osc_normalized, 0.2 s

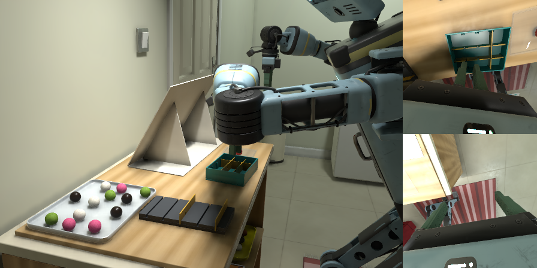R 402 -459 215, -1 0 -100, 0 -100 0, 110. L 432 76 101, 1 -1 -100, -45 -90 0, 16. Base. Camera 261 1066 423, 26 -93 -27, -96 -27 2

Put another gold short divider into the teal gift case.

[0.000, 0.000, 0.000, 0.000, 0.000, 0.000, -1.00, -0.025, 0.301, 0.003, 0.004, 0.006, -0.319, 0.71, 0.000, 0.000, 0.000]
